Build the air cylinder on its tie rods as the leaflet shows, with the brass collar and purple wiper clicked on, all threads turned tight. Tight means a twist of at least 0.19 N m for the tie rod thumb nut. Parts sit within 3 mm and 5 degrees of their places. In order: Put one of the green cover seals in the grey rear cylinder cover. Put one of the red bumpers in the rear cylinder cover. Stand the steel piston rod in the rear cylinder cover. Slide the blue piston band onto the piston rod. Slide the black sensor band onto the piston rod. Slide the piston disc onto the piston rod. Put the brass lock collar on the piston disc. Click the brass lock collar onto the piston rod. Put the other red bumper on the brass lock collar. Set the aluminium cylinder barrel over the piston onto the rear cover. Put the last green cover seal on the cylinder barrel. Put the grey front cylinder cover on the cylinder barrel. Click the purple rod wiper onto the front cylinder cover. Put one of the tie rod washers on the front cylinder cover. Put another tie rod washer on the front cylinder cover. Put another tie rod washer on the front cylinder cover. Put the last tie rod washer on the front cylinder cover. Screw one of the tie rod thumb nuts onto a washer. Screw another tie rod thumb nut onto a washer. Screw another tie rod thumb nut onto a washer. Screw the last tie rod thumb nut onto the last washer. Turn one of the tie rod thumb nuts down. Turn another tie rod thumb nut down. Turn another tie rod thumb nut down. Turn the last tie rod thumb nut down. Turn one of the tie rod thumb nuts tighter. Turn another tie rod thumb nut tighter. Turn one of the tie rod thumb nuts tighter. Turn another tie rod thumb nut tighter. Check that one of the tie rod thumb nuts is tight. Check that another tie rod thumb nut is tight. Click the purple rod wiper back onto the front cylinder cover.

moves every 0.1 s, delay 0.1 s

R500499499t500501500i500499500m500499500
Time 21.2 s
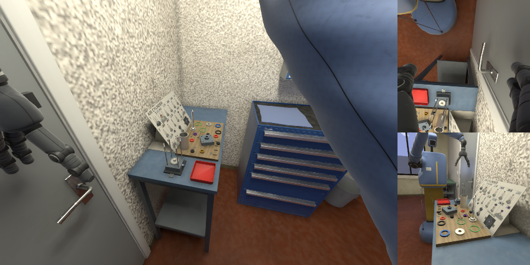C534 R422557307500600499402500520152t500408677i515590678m485590678e528469328

R508500502500499500500t500509500i500491500m500491500e511492497
R520501507500497500500t500512500i500488500m500488500e526480490
R533501513500494500500t500511499i500489499m500489499e541469483
R543502518500492500500t500508499i500490499m500490499e550464477
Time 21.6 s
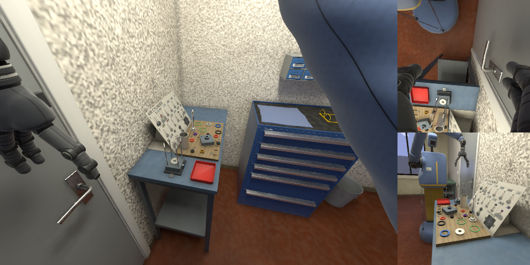C534 R427558310500600499401500517138t500419677i515579679m485579679e533465326

R549503521500492500500t500506500i500489500m500489500e554466476
R550503521500492500500t500506500i500488500m500488500e553480486
R549503521500492500500t500506500i500488500m500488500e551494497
R548503522500491500500t500507500i500488500m500488500e549501501
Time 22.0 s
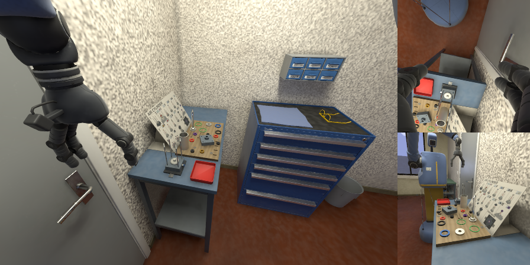C534 R450560320500600500400500503113t500428677i515564678m485564678e559452318

R548504522500491500500t500508500i500488500m500488500e547502500
R548504521500492499500t500509500i500488500m500488500e545501498
R548503521500492499500t500509500i500488500m500488500e544502497
R547503521500491499500t500509500i500488500m500488500e543503495
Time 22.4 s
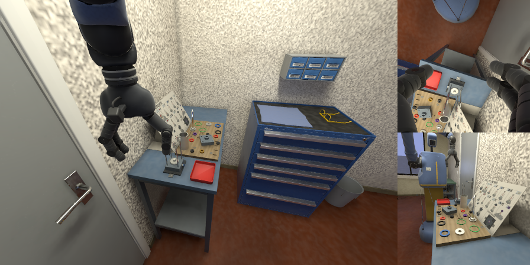C534 R468562328499600499400499492091t500437677i515551678m485551678e574452317

R547504521500491499500t500509500i500488500m500488500e542503493
R547504522501492499500t500510500i500495500m500495500e540503491
R547503522501492499500t500511500i500495500m500495500e540504491
R547503521500492499500t500512500e538505490
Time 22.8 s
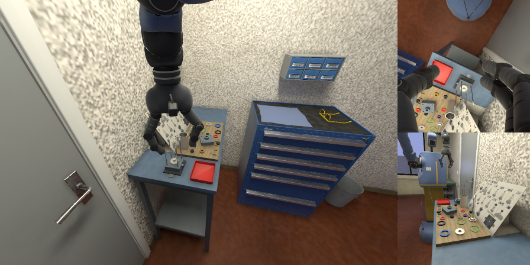C534 R489564338499600500402499479068t500449677i515540678m485540678e593454314

R547503521500491499500t500502500i500499500m500499500e537505489
R547504521501491499500t500509499i500491499m500491499e535505488
R547503521501492499500t500504500i500499500m500499500e534506487
R547503521501492499500t500505500e532506487
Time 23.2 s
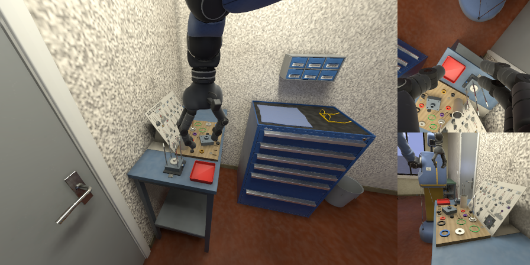C534 R512566348499600499406499465051t500460676i515534678m485534678e613457308

R547503522500492499500e531507487
R547503522500492499500e529507487
R547504521501491499500e528507487
R547503521501491499500e526507487
